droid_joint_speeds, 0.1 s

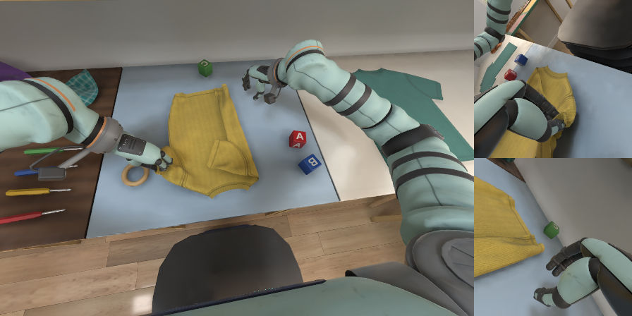R joints 62 54 -36 110 71 -76 51, 605 -130 67, 15 9 -98, 85 50 18, 30, tips 13 18 105, 17 60 105, 3 61 105. L joints 71 78 -51 134 125 -72 -11, 376 142 73, 0 6 -100, 17 98 6, 0, tips 12 -35 103, 14 -47 104, 3 -46 104. Torso joints 122. Base. Head -9 49. Camera 219 -11 439, 40 -10 -91, -14 -99 4

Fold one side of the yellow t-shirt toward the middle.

[0.00, 0.00, 0.00, 0.00, 0.00, 0.00, 0.00, 0.63, 0.000, 0.000, 0.000, 0.000, 0.000, 0.000, 0.000, 0.000, 0.000, 0.33, -0.20, -0.11, 0.00, -0.08, -0.12, 0.53, 1.00, 0.000, 0.000, 0.000, 0.000, 0.000, 0.000, 0.000, 0.000, 0.000, 0.000, 0.000, 0.000, 0.00, 0.00, 0.00]
